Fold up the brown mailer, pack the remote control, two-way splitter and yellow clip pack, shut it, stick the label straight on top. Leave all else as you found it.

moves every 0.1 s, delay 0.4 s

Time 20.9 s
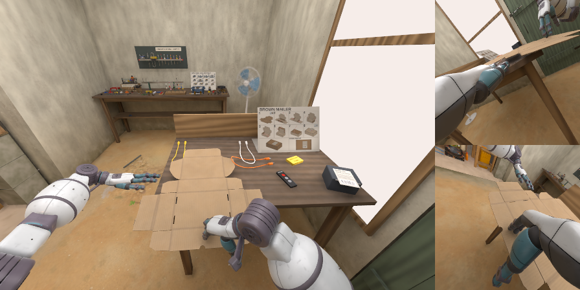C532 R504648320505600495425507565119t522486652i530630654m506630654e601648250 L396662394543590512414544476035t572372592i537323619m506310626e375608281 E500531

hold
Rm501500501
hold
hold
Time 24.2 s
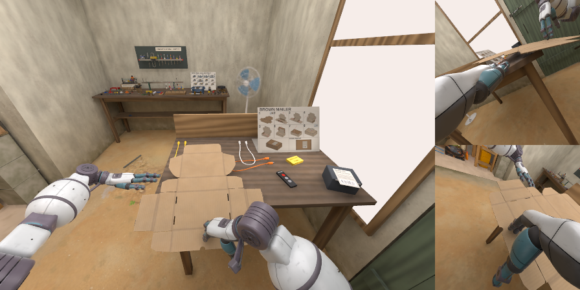C532 R504650320505600496425507565119t522486652i530630654m506630655e601648248 L400662395543590511413544478035t572372592i537323619m506310626e377609282 E500531

L530501503500504500500
L530501503500504500500
L530500503500504500500
R500499500m499500500 L527499503500503500500
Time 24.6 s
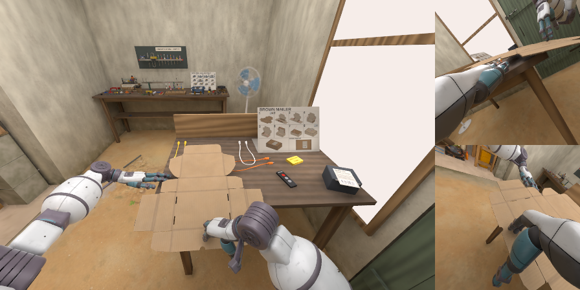C532 R504650320505600496425507565119t522486652i530630654m506630654e601648248 L413662396543590508412544483035t572372592i537323619m506310626e381610284 E500531

R500490500 L517499502
R500480500 L505500501
R499475500m500500501
R499476501500500500500
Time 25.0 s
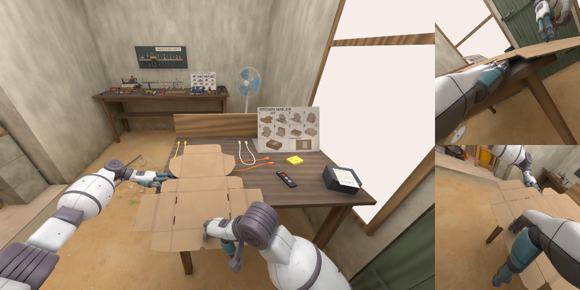C532 R504649320505600495425507565119t522486652i530630654m506630654e601648248 L427662398543590505411544489035t572372592i537323619m506310626e386612287 E500531

R499478509503500503500m501500500
R498483518505499507500
R497492526508498510500
R496500531510498513500
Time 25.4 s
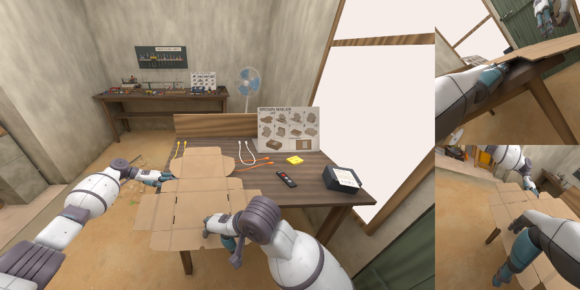C532 R504641320505600496425507565119t522486652i530630654m505631655e599647255 L429662398543590505411544489035t572372592i537323619m506311626e387612287 E500531

R496504533511498514500e502507478
R496506533512498514500
R496506531511499513500
R497505527510499511500
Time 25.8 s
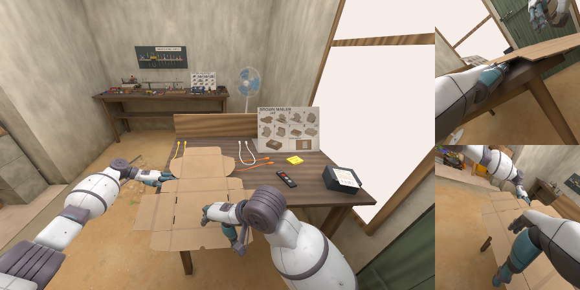C532 R502635329494600505423492564119t522486652i530630654m506630654e600647253 L429662398543590505411544489035t572372592i537323619m506311626e387612287 E500531

R498503517507499507500
hold
R500501500
hold
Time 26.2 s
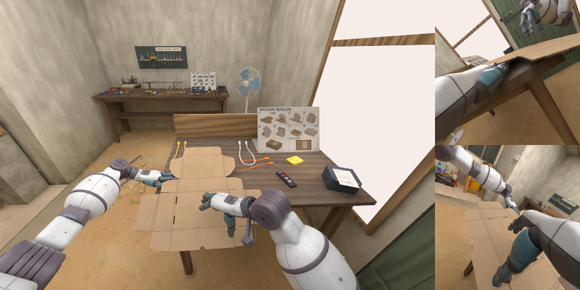C532 R499637343474595519426468559119t522486652i530630654m506630654e600649247 L429662398543590505411544489035t572372592i537323619m506311626e387612288 E500531

hold
hold
hold
hold
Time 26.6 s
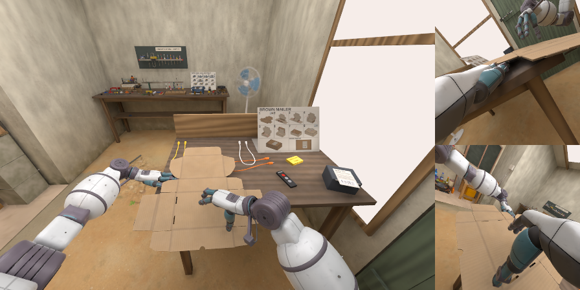C532 R499637346470593523427463557119t522486652i530630654m506630654e601650246 L429662398543590505411544489035t572372592i537323619m506311626e387612288 E500531

Rt508505502i500504499m500501500
Rt542529502i502517493m500512499
Rt570566486i505534480m500529494
Rt563597461i507540470m500545481
Rt517605443i505529476m500537481 Lm500499499
Rt482577454i503513487m500527480
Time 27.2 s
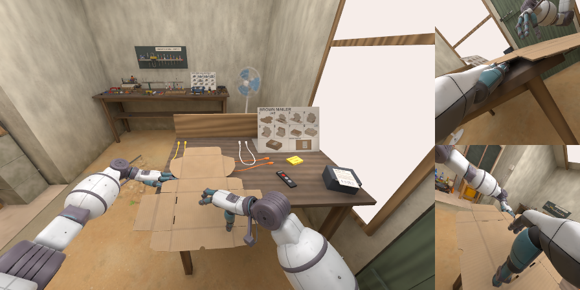C532 R499638346470593523427463557119t527489653i530632653m506631654e600650245 L429662398543590505411544489035t572372592i537323619m506311626e387612288 E500531

Rt474541475i501506494m501514487
Rt484515492i501504495
Rt491505499
R498511500499502499500t495502499i500503496m500501499 Lm500501501
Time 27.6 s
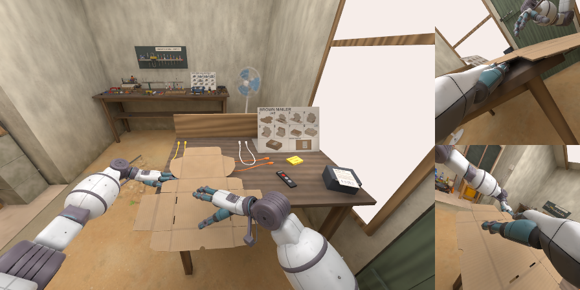C532 R499637346470593523427463557045t591612601i537673625m506682633e600650245 L429662398543590505411544489035t572372592i537323619m506310625e387612288 E500531

R495527500499505499500t499501499i500501498
R493537499499507499500t499501499
R493539499499507498500
R496534499499506498500
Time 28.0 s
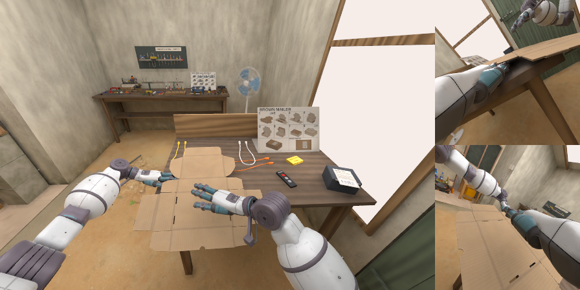C532 R499639346471593523427463558036t573627593i538677620m507690626e600650245 L429662398543590505411544489035t572372592i537323619m506310625e387612288 E500531

R499524498499503498500
R502518497499501498500e497503492
R503516498499500498500e499502494
R503517497498500498500 Lt499499500
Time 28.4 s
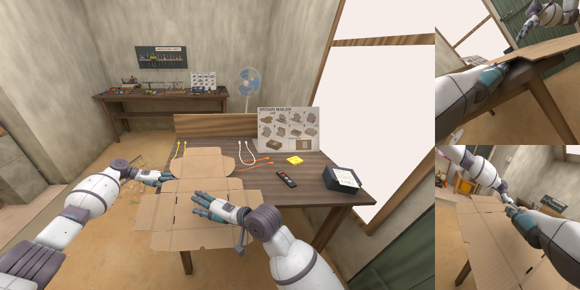C532 R497655346475594523433466566035t573628592i537677619m507690625e594655236 L429662398543590505411544489035t572372592i537323619m506311626e387612288 E500531

R503517497497500498500
R503520497496500497500i500499502m500495507 Lt500499500
R503523497495500496500i500498503m500494508 Lt500500499i500499500m500499499
R503522497495500495500m499491512
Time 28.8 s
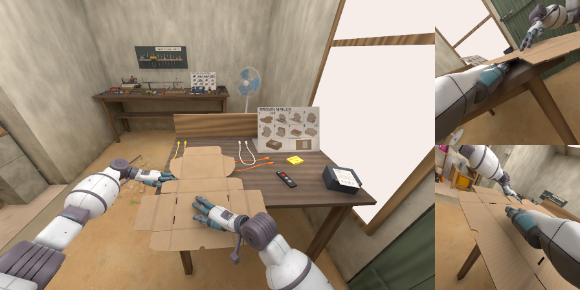C532 R497661345477595523433468566038t573628592i537678619m507695619e594655233 L429662398543590505411544489035t572372592i537323619m506311626e387612288 E500531

Ri500493510m499488517 Lt497499499i501500501
R501514499i501491512m499484522 Lt499499500i501500500
Ri501489514m500482524 Lt498498500
Ri501487516m500480525 Li500501500
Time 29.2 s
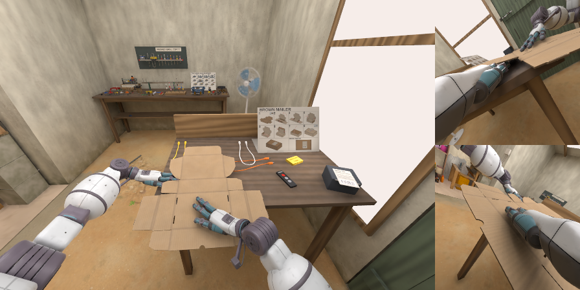C532 R498665345476594524433466566045t573628592i538686608m507702608e595655230 L429662398543590505411543489036t574373592i537323619m506310626e387612288 E500531

Rm500479526 Lt500500499i500499499
Ri501486517m499477527 Lt499500499i499499499
Ri501486517m499476528 Lt498499499
R502515503i501485518m499474529 L505499507i499499498
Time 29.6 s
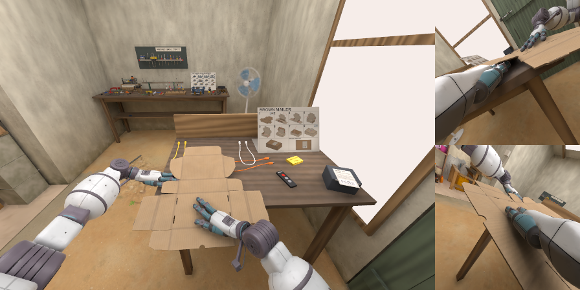C532 R498665345475594525433465566045t573628592i538685608m506701609e595655229 L429662398543590505411543489035t573372592i538323620m506310626e387612288 E500531

R502516510i501484518m499473529 L513499515500498499500
R502518515i500485517m499473528 L519498522500497499500t498499500
R501519518i498484517m497473526 L521499524499497500500t498499500e516493517
R500520523i497484517m497473526 L516492524499499500500e515486521
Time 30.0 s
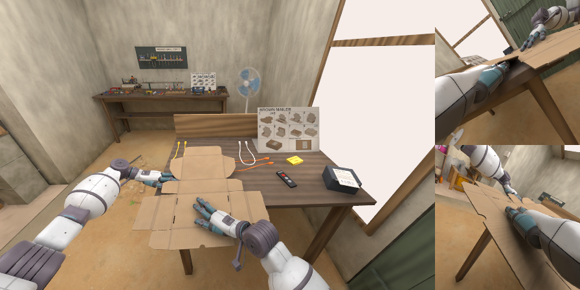C532 R498665345475593526434464566042t573628592i538683611m506698614e595655230 L429662398543590506410543489035t572372591i538323620m506310626e388612289 E500531

R500520528i497483517m497473525 L508479522500503500500t500499499
R500521530i496484517m497472525 L502468515500507500500t501500499i501498498
R500522528i495485515 L500466505499509500500t502500499
R500523520i494486514 L500471490499510500500t502500499i501498497
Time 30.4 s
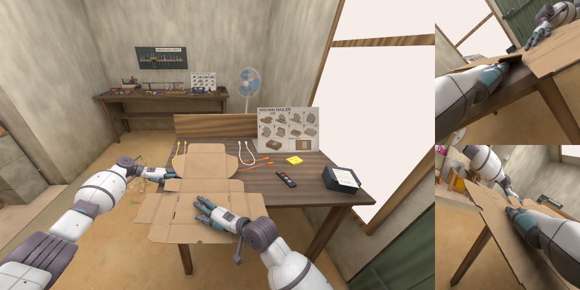C531 R498663352473592528434461564036t573628592i540679617m507691623e595655235 L435661407543590507411544486034t570371592i537323620m506310625e394609297 E500531

Rm497476520 L501477475499511501500
Ri493486513m496477519 L500491470499512503500t502500499i502498498
Ri493485513 L499505474500512504500t499500500i502499499
R500524504i493485513m497478519 L498515482500510506500i503500500e492500495
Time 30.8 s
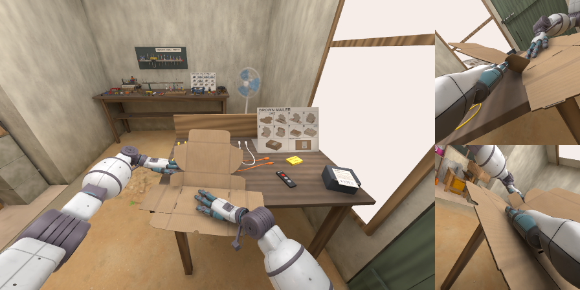C531 R497663363472591530434459563033t573628592i541675622m507687628e593654243 L437647409544590502410544497035t572372592i537323619m506310625e396601304 E500531

Ri494487512m498479518 L497520488500510508500t499500501i505501502
Ri493488511m498480518 L496520491501509510500i507505507
Ri493488511m498480518 L496520492503507512500i510506510
Ri493488511m498480518 L494518491504506515500t500501500i513509515
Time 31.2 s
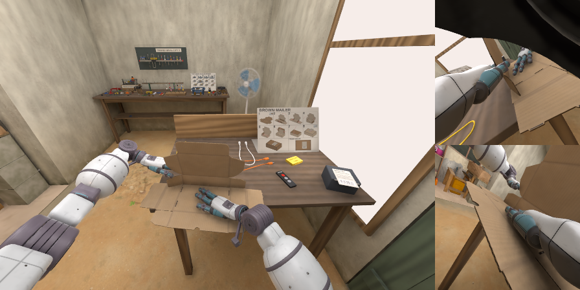C531 R497663364472591531434458562033t573628592i539675622m506687629e593654243 L436645398538592495408539510038t572372591i530317611m506310625e390603299 E500531

L493519489505506518500t501500500i515512519
Rm498479519 L494520491505505516500t499500500i516515522
L497511498i511512514
Ri495489510m499480517 L500508503502502504500i512514516
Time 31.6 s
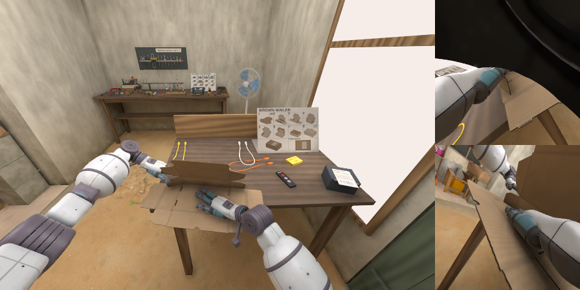C531 R497663364471591531434458562035t573628592i538678619m506689626e593654243 L434647394529595492406530516042t573372592i527309598m506310625e388602299 E500531

Ri496490510m499481517 L502507507501501500500i512514515
Rm499481516 L504506509501500497500t498498499i511514514
Ri496490510 L505504510501499495500t498498499i508513512
Ri496490510m499481517 L505502511501499495500t496498499i505510508
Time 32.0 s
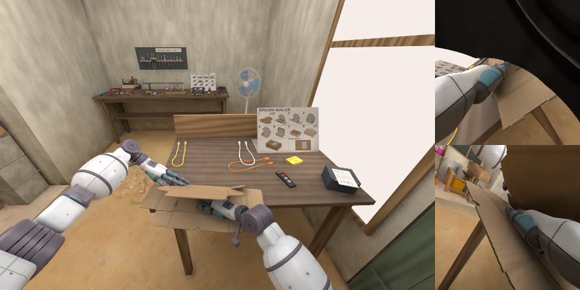C531 R497663364472591530434459563034t573628592i536676621m506688628e592654244 L432649392520598494404521518039t573373592i536318613m506310625e385602296 E500531

L506501512501498495500t497498499i505507505
L505499513501496495500t495497498i503505502
Ri497490509 L503496515500495496500t492496498i499503500
Ri497491509m498482517 L501494517500494497500t494497499i498502500
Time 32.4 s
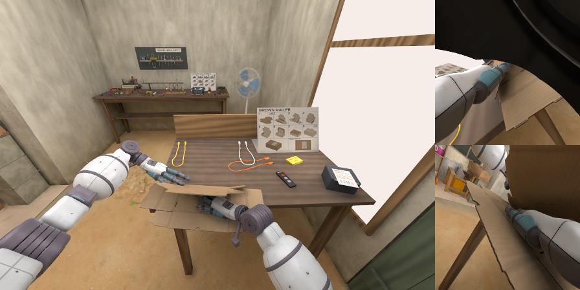C531 R497663363472591530434459563034t573628592i537676620m506689626e593654243 L435648394531595494406532515034t576374592i544328626m506310625e389603298 E500531

L501493518500493497500i497496496
Ri497490510m498482517 L500498519500493498500i501494495
Ri497490510 L499506522500494498500t501501501i500494495
L499511524500494499500t501501501i499496497
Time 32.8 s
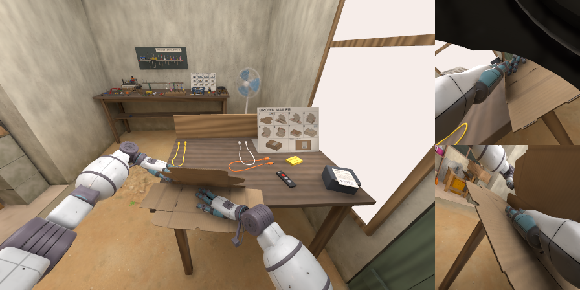C531 R497663363472591530434459563034t573628592i537677620m507689626e593654243 L437645399540591496409540508029t571371591i544333627m506310625e391603299 E500531

L498513524500494499500t501501501
L487510518500495499500i495497498
L470506510
Ri497490511 L458502504
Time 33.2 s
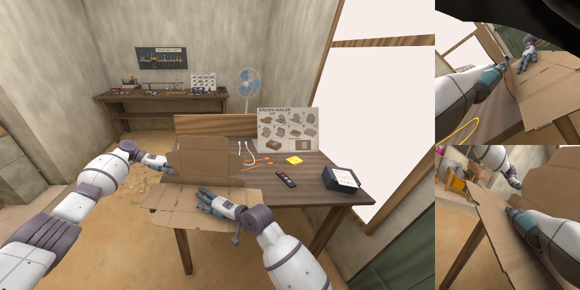C531 R497664364473592529434460563035t573628592i537677619m507690625e592654244 L437644406543590500410543501033t572371591i543327622m506310625e395601303 E500531

Rm497481518 L454502502
L461502501500500501500
L473502502
L481502502
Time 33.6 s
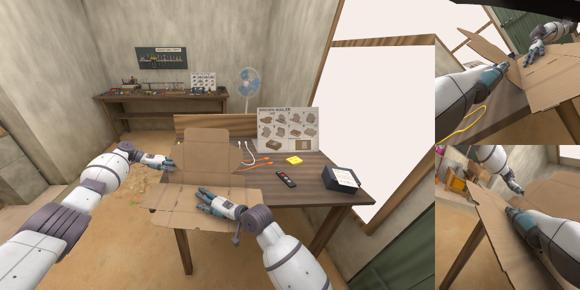C531 R497664363472592529434460563035t573628592i537677619m507690625e592654243 L428646411545590502411545496035t573372592i538323620m506310625e397595308 E500531

L483501502
L482503502
L483502501e513470518
L485498499e492496498
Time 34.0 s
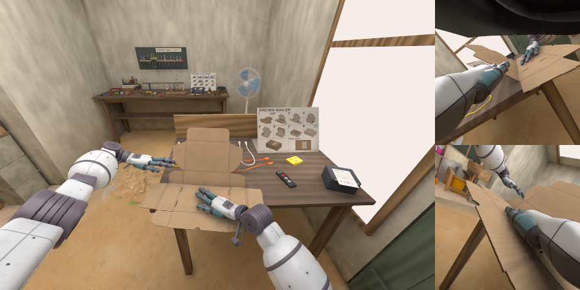C531 R497664363472592529434460563035t573628592i537678619m507690625e592654243 L414646411544590503411545496035t573372592i538323619m506310625e397588311 E500531

L486495496e473517481
L485496493e472518478
Ri498489511m497480519 L487494493
L488495494
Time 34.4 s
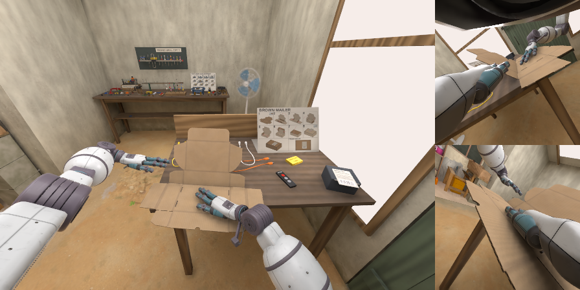C531 R497664363472592529434460563035t573628592i537678619m507690625e592654243 L407645410544590503411544496035t573372592i538323619m506310625e398581315 E500531

L486492490
L482484483
L483485483
L491493492
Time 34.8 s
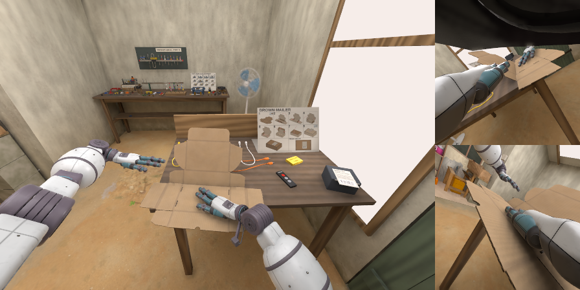C531 R497663363472592529434460563035t573628592i537677619m506690625e592654243 L400640405543590502410543496035t573372592i538323619m506310625e387586306 E500531

Rm497480519
L501504504
Ri499489511m497479519
Rm497480518
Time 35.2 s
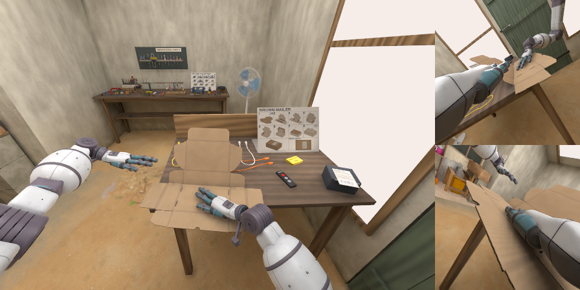C531 R498663364473592529434460564035t573628592i537677619m506690625e593654244 L395634399543590503410543496035t573372592i538323619m506310625e378590297 E500531

hold
Rm497480518 L499505504
R500522503 L499506505
L499505505
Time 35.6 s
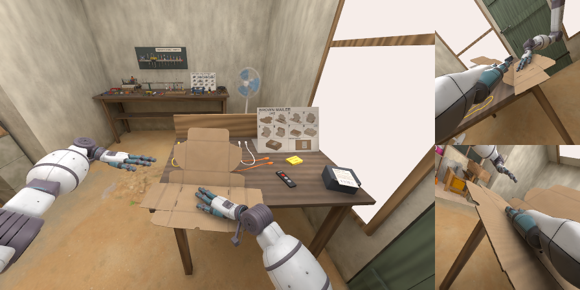C531 R497663363472592529434460563035t573628592i537677619m507690626e592654243 L395634399544590503410544496035t573372592i538323619m506310625e377590297 E500531

L499504504
hold
Ri499490510
R500521504487500490500m496480518 L499503501
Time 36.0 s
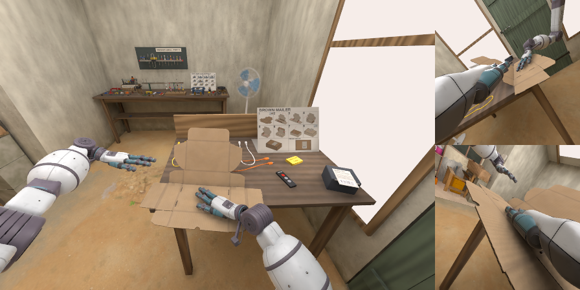C531 R497663364472592529434460563035t573628592i537677620m507690626e592654244 L394635399544590503410544496035t573372592i538323619m506310625e378590298 E500531

R499519512487496490500 L499504487500499499500
R498516522488492490500 L499504471500498499500e466524454
R497515528488490490500 L498504459500497498500
R496516529488489490500 L499501454500497497500
R498513520491492493500 L501503452499497497500
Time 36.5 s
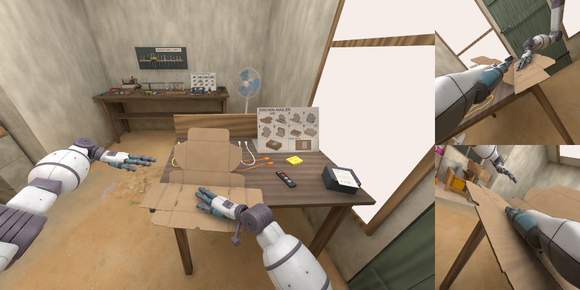C531 R497663364472592529433460563035t573628592i538677620m506689626e593653246 L394634399544590503410544496035t573372592i538323619m506310625e376592294 E500531

R499508508494497496500i499492508m498482516 L503504452499497496500e468509440
R500502501496500498500 L507506451500497496500
R500493500498500499500i499495505m498485513 L510507452500497497500
R500479500m499487511 L514509453500497497500
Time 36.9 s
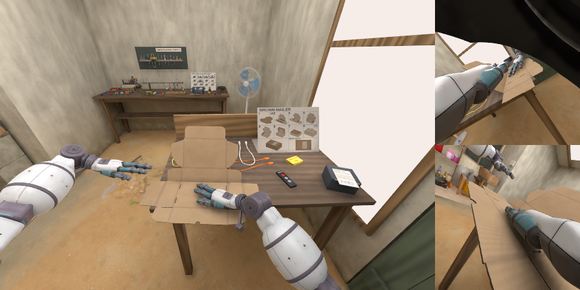C531 R496662374470592524424461552033t573628592i537675621m505687628e594647259 L395635380544589505411545492035t573372592i538323619m506310625e360601268 E500531

R499465502496499496500i501505496m501489509 L517510454500497497500
R496454505495495492500i501508492m502504497e498481537 L518511454500497497500e484492451
R493452507494492489500i501507493m502513489 L517512455500497497500e485488454
R491453508493490488500m502514488 L516513456500497497500e487487457
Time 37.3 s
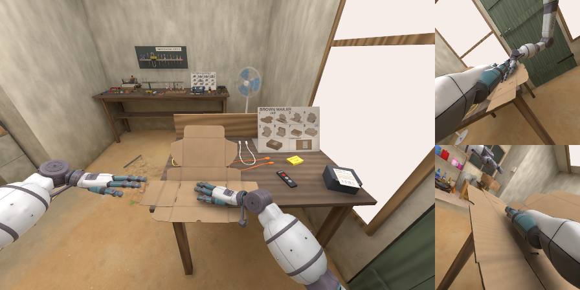C532 R496659374466590526424457550024t573628592i536669628m503676639e595647258 L399637359547588507413547488035t573372592i538323619m506310625e349602243 E500531

R492456508493490488500t500499501i500501498m501512489 L516513457499497497500e486481461
R492455509493489488500i500501499m501508492 L517511459499498497500e487478466
R491454509493489488500t500500501i500500499 L516509461500498497500e491482468
R491454509493490489500t500501499 L511507472
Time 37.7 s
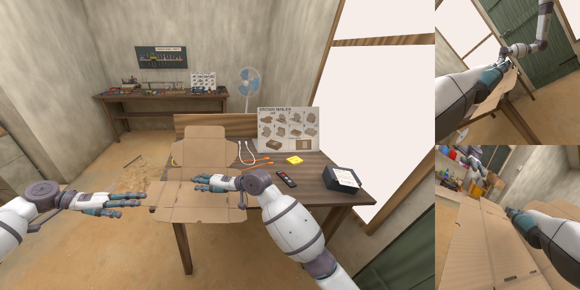C532 R494640376475595517416470545030t573628592i537677620m505680636e594637278 L407642339549587510415550484035t573372592i538323619m506310625e342597222 E500531

R491458508494490489500 L504504487500499499500
R494471507496493492500t498501499
R497488503
Rt501500500
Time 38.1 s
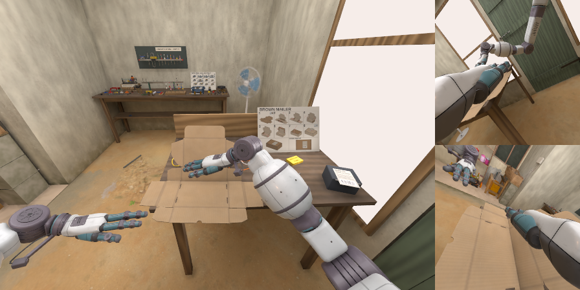C532 R491620379491599505406490533036t573627593i537677620m507689626e587619300 L414646322551585512417553480035t573372592i538323619m506310625e338589209 E500531

R501499500500500500500t501500500
hold
hold
R500502500t501500500
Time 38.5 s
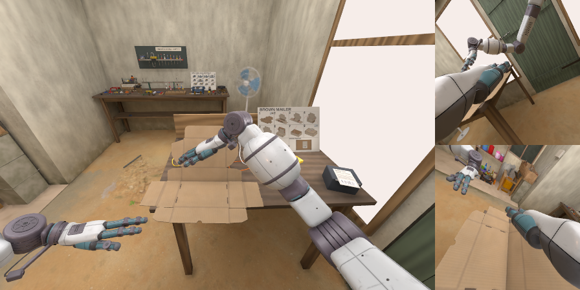C532 R490610380500600500403500525035t572628592i537677619m507690626e584611307 L415646321552585512418553480035t573372592i538323619m506310625e338589208 E500531

hold
R500502500t501500500 L501499499
R500502500t499501500 L501498498
L501499498
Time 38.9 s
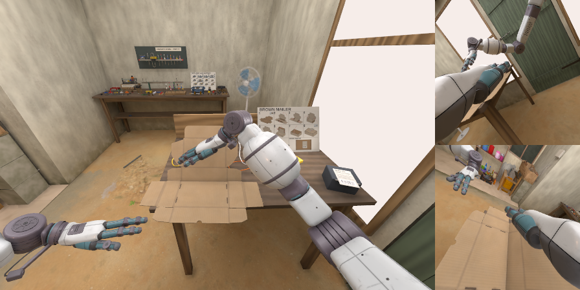C532 R490610380500600500403500525035t574627592i537677619m507690626e583610308 L415646321552585512418553480035t573372592i538323619m506310625e338589208 E500531

Rt500500499
Rt501500500
Rt498501500
Rt500499501i500499502
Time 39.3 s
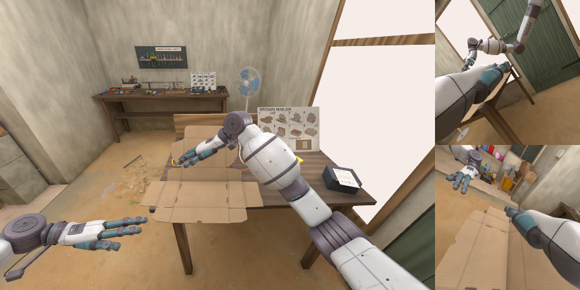C532 R490611380500600500403500525036t575627592i537677619m507690626e583611308 L415646321551585512418553480035t573372592i538323619m506310625e338589208 E500531

Rt518482512i498490512m500493507
Rt526447534i495475523m499478518
Rt504413553i494464527m499460524
Rt453393551i495466521m499461518
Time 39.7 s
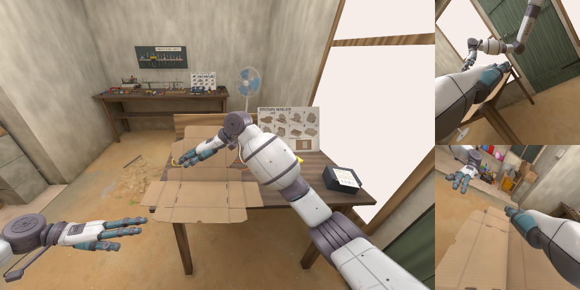C532 R490611380500600500403500525035t575627591i537677619m507690626e583611308 L415646320552585512418553480035t573372592i538323619m506310625e338589208 E500531

Rt426411528m500464510
Rt441445506i499488505
Rt476475497i499495502
Rt491490497
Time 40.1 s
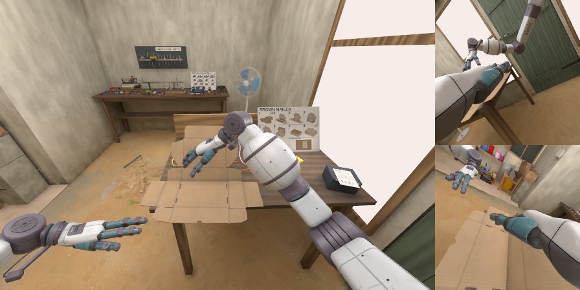C532 R490611380500600500403500525084t583542646i531642649m506651651e583611308 L415646320552585512418553480035t573372592i538323619m506310625e338589208 E500531

R499507502t495504500i500494501m500496500 L501508502500501500500
R498522507500501500500t495510501i500490501m500493500 L505524505500503500500
R497535512t498513501i500489501m500491500 L509537509500504500500e515532515
R497540514500501500500t499510500i500490500m500490500 L511542511500504500500e517534517
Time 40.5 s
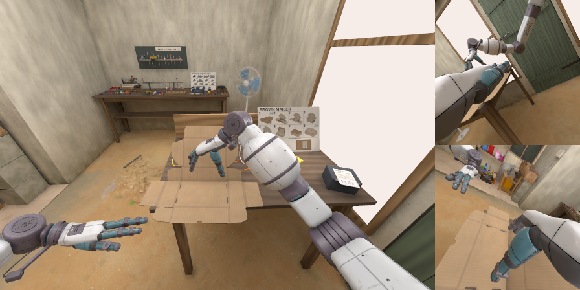C532 R490611380500600500403500525119t527488653i530630653m506631654e583611308 L415646320552585512418553480035t573372592i538323619m506310625e338589208 E500531

R498538512500501501500t500506500i500490500m500489500 L511542511500504500500e519534517
R499534509i500490500m500489500 L512542509500504501500e520533517
R500529507t500501498i500490500m500489500 L513536512500503501500e520529519
R500530506t500505499i500495500m500495500 L516529516500503501500e520525521
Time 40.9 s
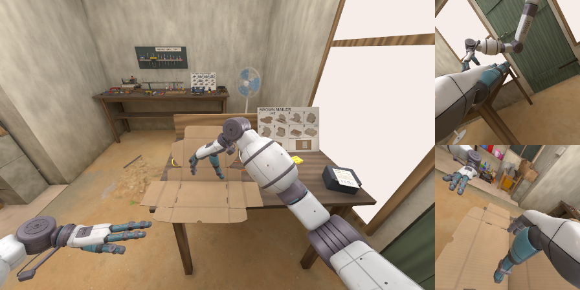C532 R489623385500600500403501526099t521500655i530617655m506621654e582614305 L418659323552585510417553484035t573372592i538323619m506310625e344601213 E500531

R500526506t500508500i500496500m500495500 L519519520e518520522
R501520503t500505500m500496500 L521510522e515515521
R501515500t500506500m500496500 L521504522
R500511500i500497500m500499500 L521501522
